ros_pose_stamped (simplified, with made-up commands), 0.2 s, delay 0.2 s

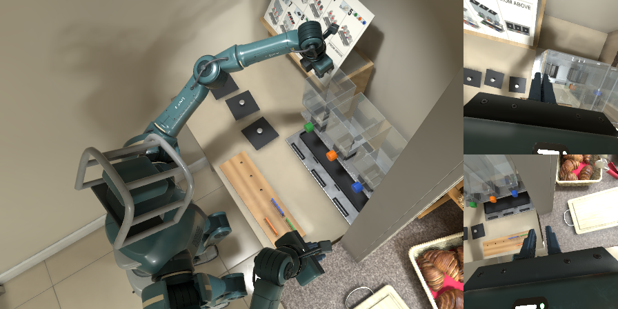R 420 -216 443, 56 14 -82, 25 -97 1, 20. L 631 313 391, 25 7 -97, 27 -96 0, 3. Base. Camera 273 -358 1392, 2 43 -90, 96 -26 -11
right_pose: {position: {x: 0.4201, y: -0.2156, z: 0.4427}, orientation: {x: -0.946, y: -0.124, z: -0.299, w: 0.033}}
right_gripper: {position: 0.0203}
left_pose: {position: {x: 0.6309, y: 0.3134, z: 0.3910}, orientation: {x: -0.982, y: -0.136, z: -0.129, w: 0.016}}
left_gripper: {position: 0.0027}
base: {forward: 0.0000, left: 0.0000, turn_left: 0.000}

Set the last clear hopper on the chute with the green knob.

right_pose: {position: {x: 0.4200, y: -0.2156, z: 0.4426}, orientation: {x: -0.946, y: -0.124, z: -0.299, w: 0.032}}
left_pose: {position: {x: 0.6301, y: 0.3129, z: 0.3900}, orientation: {x: -0.983, y: -0.132, z: -0.129, w: 0.016}}
left_gripper: {position: 0.0129}
